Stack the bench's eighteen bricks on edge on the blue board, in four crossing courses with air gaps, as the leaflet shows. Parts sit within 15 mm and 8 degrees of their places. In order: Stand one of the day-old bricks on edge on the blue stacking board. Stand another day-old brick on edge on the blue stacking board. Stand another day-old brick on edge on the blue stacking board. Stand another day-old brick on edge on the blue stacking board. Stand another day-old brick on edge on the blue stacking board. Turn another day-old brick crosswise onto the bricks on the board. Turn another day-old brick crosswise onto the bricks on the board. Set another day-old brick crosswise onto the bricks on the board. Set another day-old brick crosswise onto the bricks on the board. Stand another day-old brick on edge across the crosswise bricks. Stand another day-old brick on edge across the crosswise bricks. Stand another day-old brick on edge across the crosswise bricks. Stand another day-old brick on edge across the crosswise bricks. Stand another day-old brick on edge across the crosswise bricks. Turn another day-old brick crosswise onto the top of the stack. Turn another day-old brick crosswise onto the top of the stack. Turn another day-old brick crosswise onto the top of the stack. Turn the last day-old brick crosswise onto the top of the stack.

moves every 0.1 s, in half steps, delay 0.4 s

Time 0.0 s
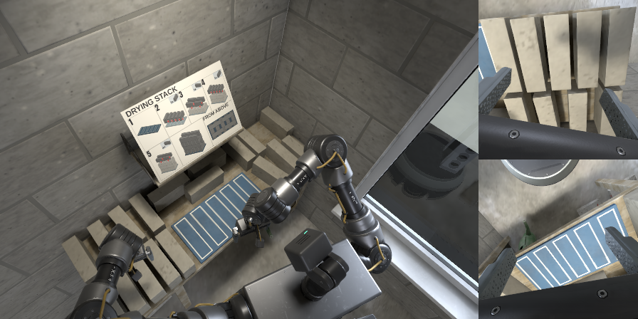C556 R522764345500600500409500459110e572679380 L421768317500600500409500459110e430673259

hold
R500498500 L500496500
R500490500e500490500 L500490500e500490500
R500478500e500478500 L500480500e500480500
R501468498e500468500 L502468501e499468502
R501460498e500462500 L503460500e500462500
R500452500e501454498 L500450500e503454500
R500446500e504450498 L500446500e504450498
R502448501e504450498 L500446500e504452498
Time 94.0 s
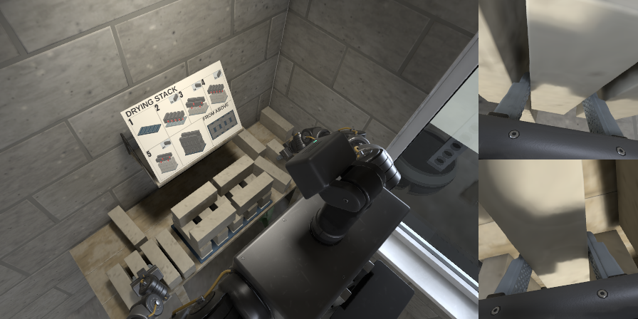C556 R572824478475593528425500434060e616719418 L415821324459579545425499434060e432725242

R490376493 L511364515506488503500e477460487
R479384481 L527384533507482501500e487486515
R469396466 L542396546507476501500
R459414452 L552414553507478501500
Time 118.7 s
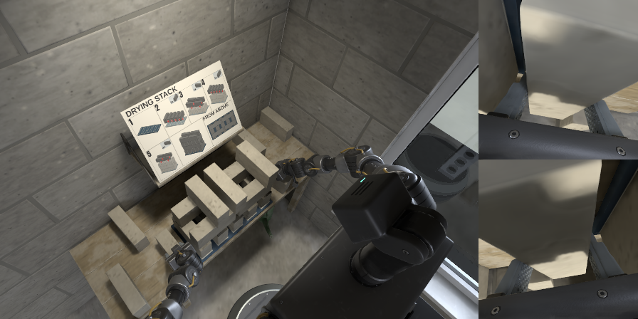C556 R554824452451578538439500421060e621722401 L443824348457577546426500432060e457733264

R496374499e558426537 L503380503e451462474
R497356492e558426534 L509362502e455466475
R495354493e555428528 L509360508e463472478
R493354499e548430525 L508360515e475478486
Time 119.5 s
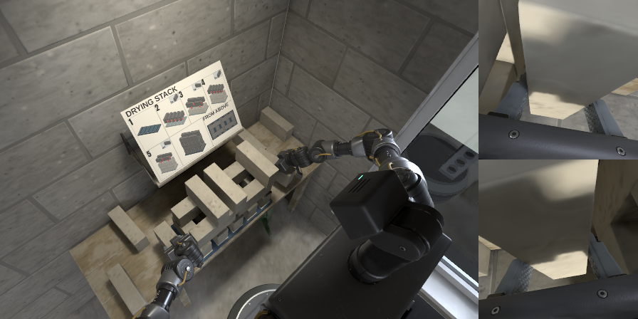C556 R554799450453580537439500421060e636705409 L445800349458579544426499432060e447726256

R490360493505502507500e518440513 L520386523
R493362493e515444511 L524406527
R491362495e510448509 L535434539
R488366492e506448511 L545458552504500501500
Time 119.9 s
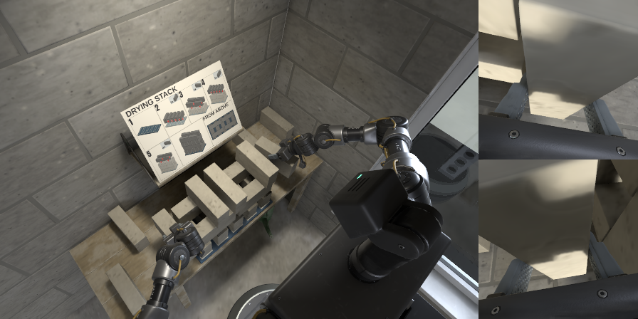C556 R553780450453580537439500421060e643693413 L447781352458579544426499433060e450729256

R484378488e498456511 L546478550
R478394480506502505500e484466512 L539486541
R461422465506504505500e461482516 L527494521
R442444448503506506500e437500522 L519496509
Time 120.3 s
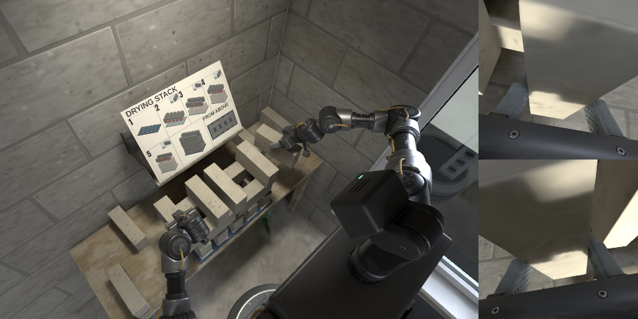C556 R551754448453580538438500422060e645682415 L452763359458579545426499432060e468739266

R423462430503508506500e411510527 L511502497
R415466424503510506500e385508526 L507506493
R411470419503510506500e368492524 L505508488
R413470421502510504500e358466523 L504504490
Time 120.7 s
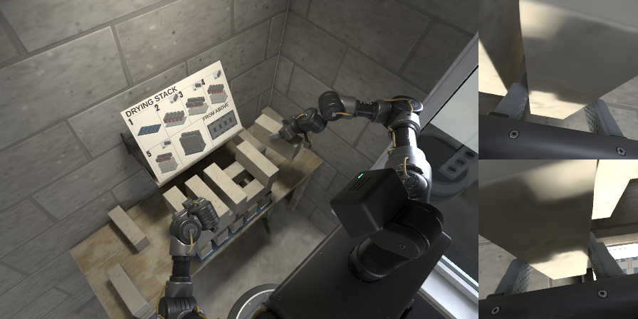C556 R547738446454579540436501423060e642676418 L459763369458578545426499433060e466735274

R417476425502508504500e356446513 L505500491
R427484431503506503500e365460500 L507496493
R445510445503504503500e400494491
R463538458e440526486
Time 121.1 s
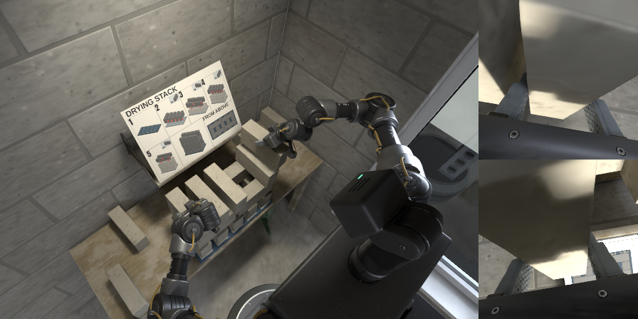C556 R533736434456579543431501427060e620678423 L460767370458578546426499433060e461732274

R482566475e479550484
R494578483501502501500e498560487
R501578487e508558485
R501566487e511546488
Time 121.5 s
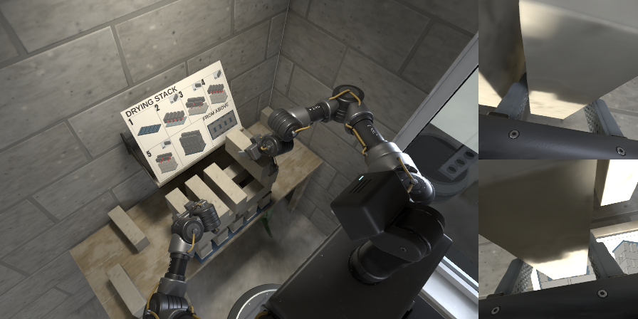C556 R517736421458578546427501432060e593673424 L460769369458578546426500433060e459730275

R501546490500500500500e511532491
R504530493e507520493
R507518493e506510497
R508512491e506510497
